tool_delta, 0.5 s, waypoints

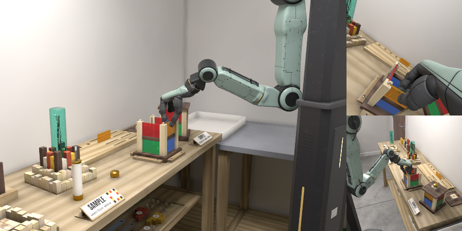R -11 343 1439, -11 99 6, -86 -12 49, 1, tips 19 45 149, 31 64 150, 8 66 150, -13 52 67. Base. Camera 467, 0 21 98, 100 -1 0

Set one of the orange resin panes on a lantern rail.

R500499502500500500499t502510497i498495498m499496498r500499501 B500500500
